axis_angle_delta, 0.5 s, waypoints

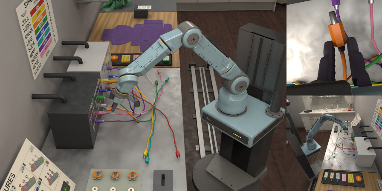R 637 -277 144, 31 -29 -91, -68 -74 1, 16. Base. Camera 1356 788 1128, -53 -62 -58, -74 67 -3

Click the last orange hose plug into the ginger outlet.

position: 1.1 -2.4 -0.6; rotation: 0.01 0.01 -1.00 2.6; gripper: 0.0
base: 0.0 0.0 0.0
